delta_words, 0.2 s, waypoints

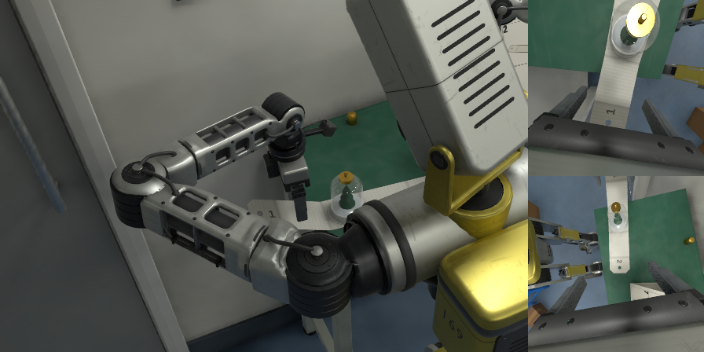R 240 810 929, -39 90 -17, -38 0 92, 110. L -51 939 859, 2 100 0, 22 0 -98, 98. Base. Camera 1024, -8 71 70, 99 12 0

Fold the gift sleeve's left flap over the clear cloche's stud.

R tipaway 0 L left 16 down 2 near 4 tipaway 2 tipright 9 B500500500
